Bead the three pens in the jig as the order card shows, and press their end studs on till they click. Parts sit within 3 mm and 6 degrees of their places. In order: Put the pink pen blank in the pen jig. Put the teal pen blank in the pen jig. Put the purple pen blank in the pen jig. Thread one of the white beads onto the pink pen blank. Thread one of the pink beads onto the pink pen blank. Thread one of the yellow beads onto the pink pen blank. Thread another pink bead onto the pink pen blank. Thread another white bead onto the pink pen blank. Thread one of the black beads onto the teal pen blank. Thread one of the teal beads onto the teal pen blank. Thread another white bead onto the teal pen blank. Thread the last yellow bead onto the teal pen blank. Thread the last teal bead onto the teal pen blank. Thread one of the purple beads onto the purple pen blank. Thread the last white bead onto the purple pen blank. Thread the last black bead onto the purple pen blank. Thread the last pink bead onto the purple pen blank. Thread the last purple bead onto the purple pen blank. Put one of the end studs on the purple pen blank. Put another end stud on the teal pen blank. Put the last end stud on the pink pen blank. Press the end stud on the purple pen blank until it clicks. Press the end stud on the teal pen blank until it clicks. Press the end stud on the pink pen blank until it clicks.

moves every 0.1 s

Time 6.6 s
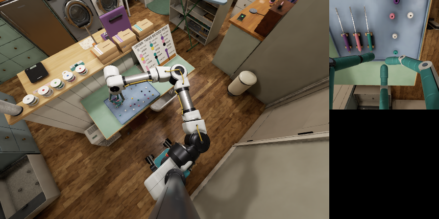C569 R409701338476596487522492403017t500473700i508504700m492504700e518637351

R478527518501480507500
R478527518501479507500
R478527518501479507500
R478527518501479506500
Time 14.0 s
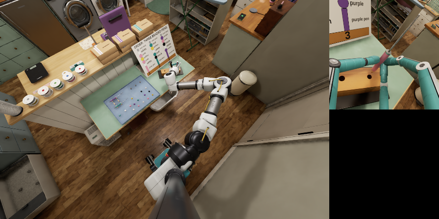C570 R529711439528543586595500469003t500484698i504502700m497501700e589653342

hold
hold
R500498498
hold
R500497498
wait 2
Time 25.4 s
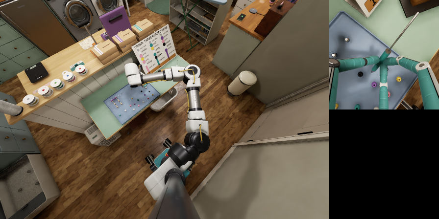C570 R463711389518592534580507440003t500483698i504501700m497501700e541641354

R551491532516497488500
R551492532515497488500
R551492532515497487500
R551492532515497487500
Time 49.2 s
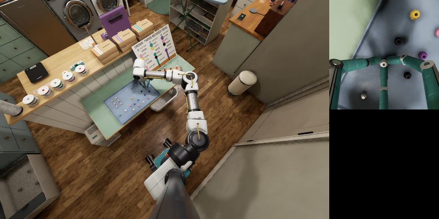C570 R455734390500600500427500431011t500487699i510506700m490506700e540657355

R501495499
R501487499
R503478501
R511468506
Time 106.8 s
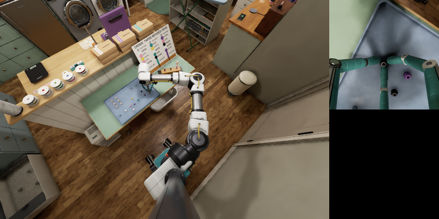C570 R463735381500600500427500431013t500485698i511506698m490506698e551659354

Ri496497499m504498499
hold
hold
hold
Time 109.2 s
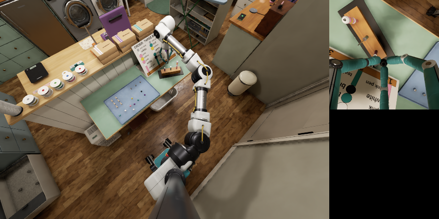C570 R504688427500600499427499431012t500486699i511506698m491506698e554639353

R527498528
R519499519
R511498509
hold
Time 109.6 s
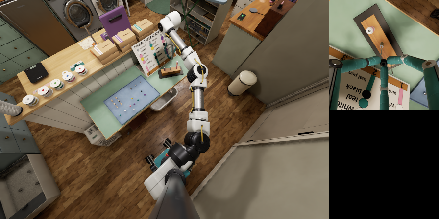C570 R512687436500600499427499431012t500486699i511506698m491506698e547638353

hold
hold
hold
hold
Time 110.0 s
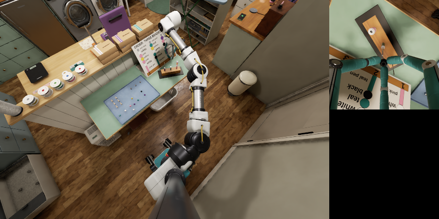C570 R512687437500600500427500431012t500486699i511506698m491506698e547638353

R500499497
R500499496
hold
R500499496
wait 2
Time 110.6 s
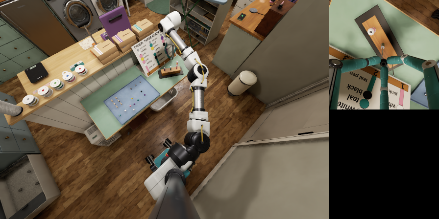C570 R512688436500600500427500431012t500486699i511506698m491506698e548638353

hold
R500506498
R501514499
R501519500
R501519500
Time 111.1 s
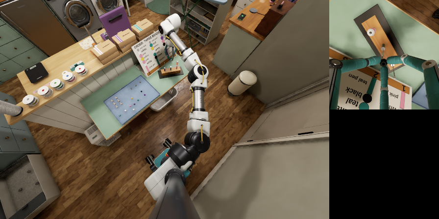C570 R512692437500600500427500431012t500486699i511506698m491506698e549640353

R500516499
R501515497
R501520497
R501526497
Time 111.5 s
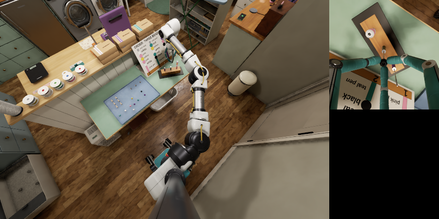C570 R512699437500600500427500431012t500486699i511506698m491506698e551643354

R500530497e503512501
R500530497
R501526497
R501522497
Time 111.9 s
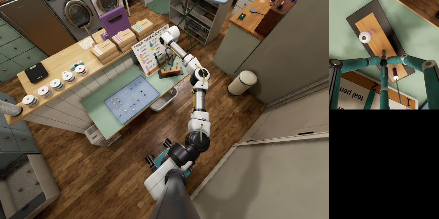C570 R513710437500600500427500431012t500486699i511506698m491506698e554648354

R500513498
hold
hold
hold
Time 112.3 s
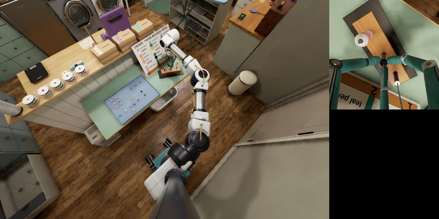C570 R513714437500600500427500431012t500486699i510506698m491506698e554649354

Rt500502499i498499499m502499499
R500497498t500501500i500500501m500500501
Rt500499500i501500500m499500500
Rt500498500i502501500m498501500
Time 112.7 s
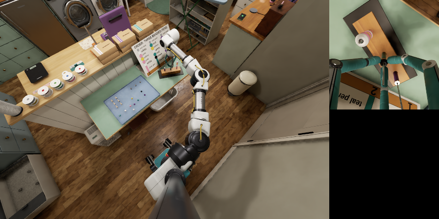C570 R513714437500600500427500431013t500486699i511507699m490506699e554649354

Rt500497500i502501499m498501499
Rt500497500i503501500m497502500
Rt500491500i508504500m491505500
Rt500488500i512507501m487507501
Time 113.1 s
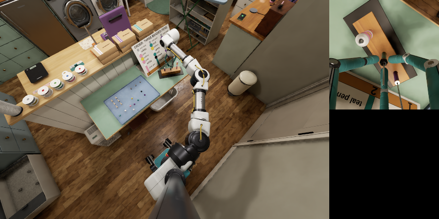C570 R513714437500600500427500431023t500481699i515508699m486509698e554649354

hold
R500497497
R500490497
R500479497
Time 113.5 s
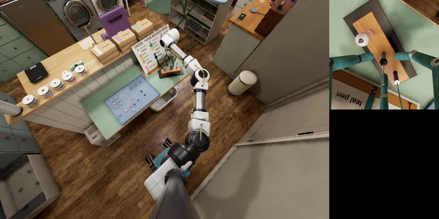C570 R513713437500600500427500431044t500471699i525514699m476514699e554649354

R499464498
R499452497
R496444495
R493445490
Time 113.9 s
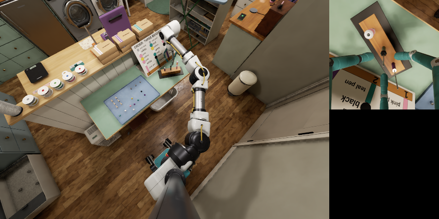C570 R512700437500600500427500431045t500471699i525514699m475514699e551643353

R480460477e497484498
R469478464e509494499
R462494456e514502499
R458502454e511507499
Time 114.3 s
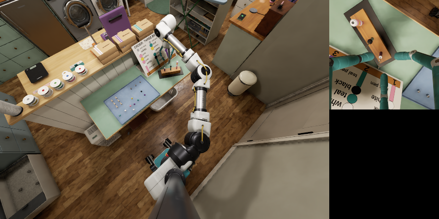C570 R504688429500600501427501431045t500471699i525514699m475514699e554639353

R458510455e508509499
R459515455e503510501
R461519456e502510500
R462522458
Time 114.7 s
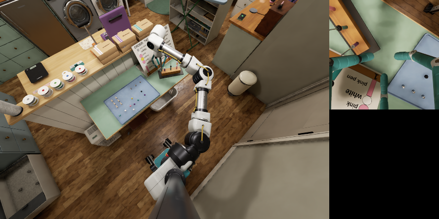C570 R488693411501600501427501431045t500471699i525514699m475514699e557642353

R462524458
R462525458
R462524459
R462524459e488509502
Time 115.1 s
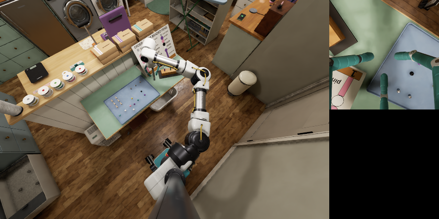C570 R474702396500600501427501431045t500471699i525514699m475514699e554647354

R462524458e483508503
R462524458e483509502
R462524459e480510502
R462524459
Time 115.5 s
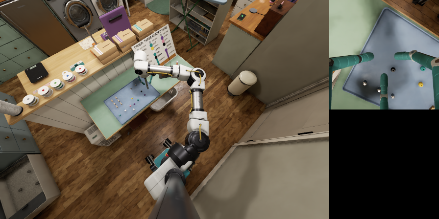C570 R460712381500600500427501431045t500471699i525514699m475514699e548649355

R462524458
R462524459
R464523461
R467521464e474510499
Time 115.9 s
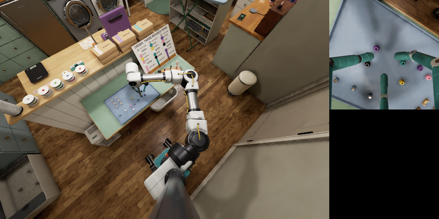C570 R447721366501600500427501431045t500471699i525514699m475514699e537654355

R474517471e479507499
R481511479
R490505488
hold
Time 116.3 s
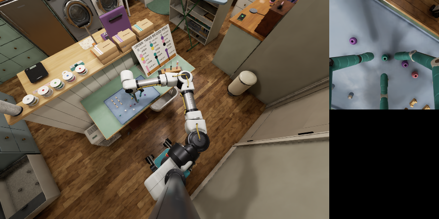C570 R439726358500600500427500431045t500471699i525514699m475514699e531655354

hold
hold
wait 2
R500499500
hold
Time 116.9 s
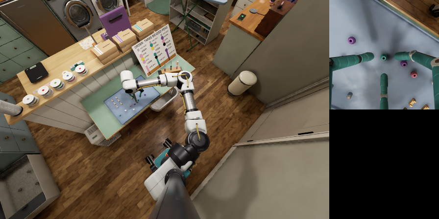C570 R439726358500600500427500431045t500471699i525514699m475514699e531655354

hold
hold
R501505499t500501500i498499500m502499500
R501512499t500507500i493496500m507496500
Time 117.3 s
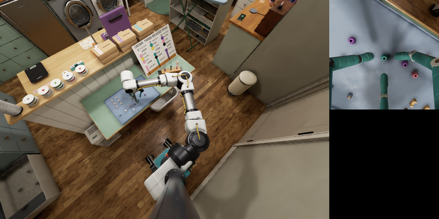C570 R439727358500600500427500431043t500472699i524514699m476514699e531655354

R501517498t500511500i490495500m509495500
R500517498t500501500i498499500m501499500
R500513498t500504499i493496498m507496498
R500510499t500503500i498499500m502499500
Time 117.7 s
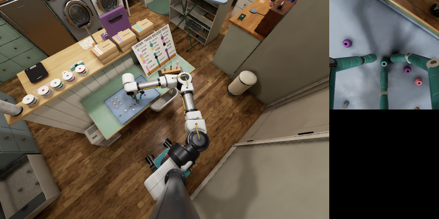C570 R439733358500600500427500431026t500479699i516509698m484509698e531659354

Rt500504500i495497499m504498499
Rt500504499i495497499m504498499
Rt500499501i501500501m499501501
Rt500502500i498498500m503498500
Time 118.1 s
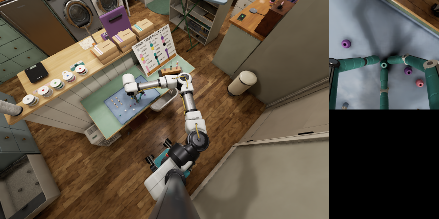C570 R439734358500600500427500431018t500483698i512507698m487508698e531659354

Rt500503499i497498499m504498499
Rt500503501i500500501m501499501
Rt500502501i498499501m501499501
Rt500502501m501499501
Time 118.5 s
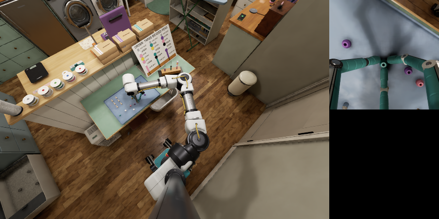C570 R439734358500600500427500431015t500485699i512507699m488507699e531659354

Rt500505500i496498500m503498500
Ri496498500m504498500
Rt500501500i498499500m501499500
Rt500504498i493496497m507496497
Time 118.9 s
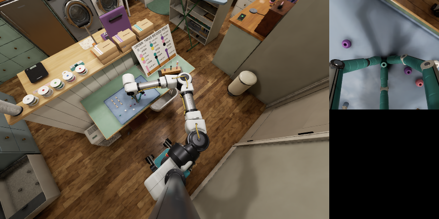C569 R439734358500600500427500431013t500487700i511506700m489507700e531659354

Rt500505498i492496497
Rt500507498i491495497m508495497
Rt500506498
hold
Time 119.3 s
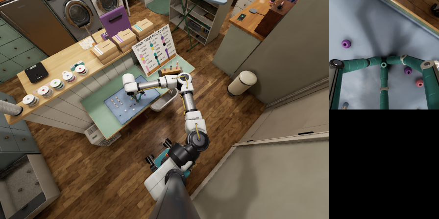C569 R439734358500600500427500431011t500488699i510506699m490506699e531659354

R500498499
R500496499i492496497
R501488500
R503479502
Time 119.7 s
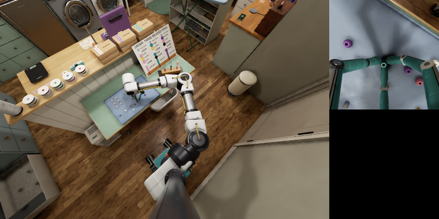C570 R440733358500600500427500431011t500488699i510506699m490506699e532659354

R512471511
R521468521e521485501
R531468532e528484501
R536469537
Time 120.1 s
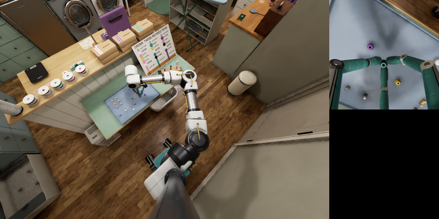C570 R446723366500600500427500431011t500488699i510505699m489506700e538654355

R539471540
R539471541
R540471541
R540471540
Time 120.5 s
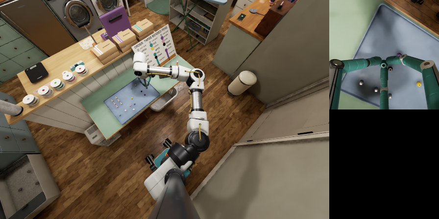C570 R460713381500600500427500431011t500488699i510505699m489507700e548650355

R540471540t500505499i493498498e519489498
R539471540e515488498
R539470541e511489498
R539470541e508490498
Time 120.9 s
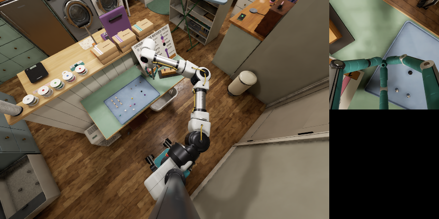C570 R476701399500600500427499431009t500490699i509505699m489505700e555646354

R539471540t500503499i492498498
R540472540m509496497
R540474541i492499498
R541477541
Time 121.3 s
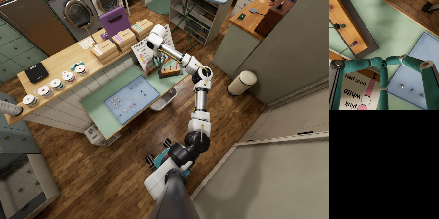C570 R490691415500600499427499431009t500490699i509505699m489505700e556643353

R540483541t500502499m510497496
R540490540e487492501
R538496539e483492500
R536499537
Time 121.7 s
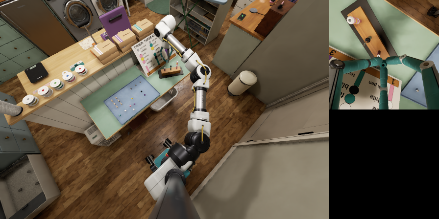C570 R505688430499600499427499431009t500490699i509505699m489506699e552639353

R529500529t500501500m510497497
R521501520
R512500510
Rm510498497
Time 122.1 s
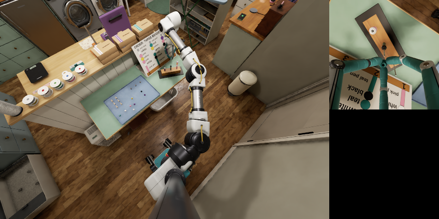C570 R512689438500600499427499431009t500490699i509505699m489506699e545638353

hold
hold
R500506495
R501514493
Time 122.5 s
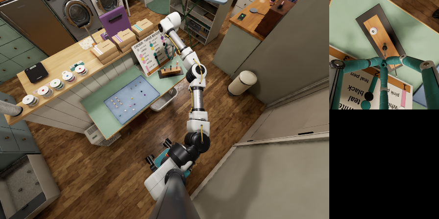C570 R512689438500600500427500431009t500490699i509505699m489506699e546638353

R502518493
R502517495
R500517496
R500519497
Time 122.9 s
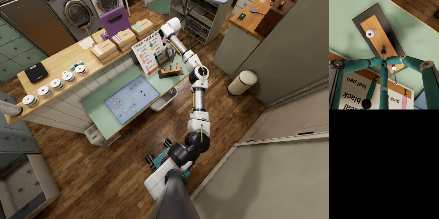C570 R513697437500600500427500431009t500490699i509505699m489506699e551642353

R500525497
R501529497
R501528497
R501523497
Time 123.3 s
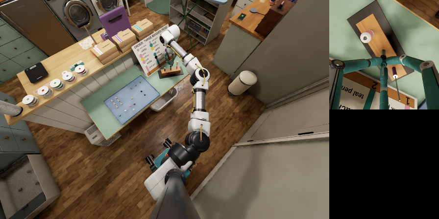C570 R513707437500600500427500431009t500490699i509505699m489506699e554647354

R500513497
hold
hold
hold
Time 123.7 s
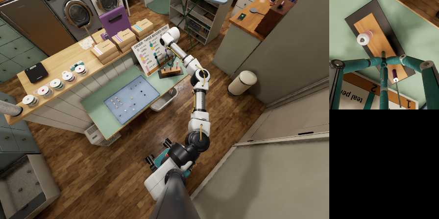C570 R513710437500600500427500431010t500489699i509505699m489506699e555649354

hold
hold
hold
R499499497
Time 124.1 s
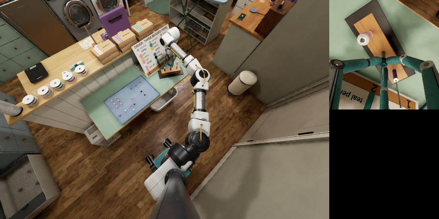C570 R513710437500600500427500431010t500489699i509505699m489506699e555649354

hold
hold
R500498497t500503499i494499498m507498498
Rt500501499i498500499m503499499
R499497497t500499500i501500500m499500500e495497500
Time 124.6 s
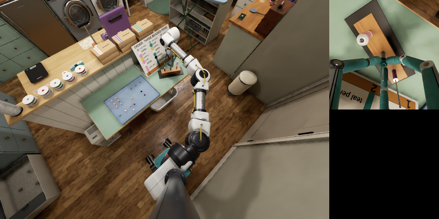C570 R513710436500600500427500431011t500487699i509505699m489507700e555649354

Ri501501500m499501500
Rt500499500i502501500m499501500
R500499498t500498500i502502500m498502500
Rt500495500i506504500m495503500
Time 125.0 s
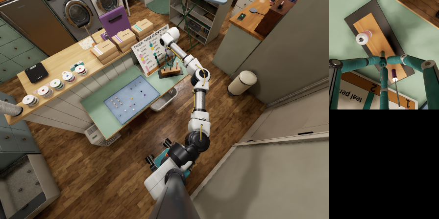C570 R512710436500600500427500431016t500485700i511506699m487508700e555648354

R500497498t500488500i510506500m491505500
R500489498t500487500i513507500m488506500
R500478498m492505500
R500462498i505503500
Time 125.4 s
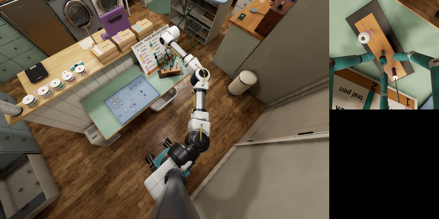C570 R512708437500600500427500431044t500471700i524514699m476514700e554647354

R498450496m499501500
R492448488
R483455477
R473472465e509492498
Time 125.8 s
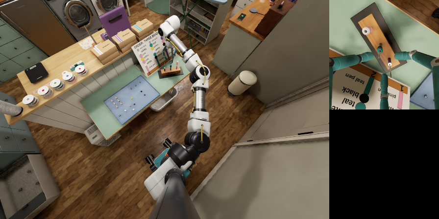C570 R510690434500600500427500431046t500470700i525515700m475515700e552641353

R466488455e516499498
R462501450e518505497
R461507449
R461512450
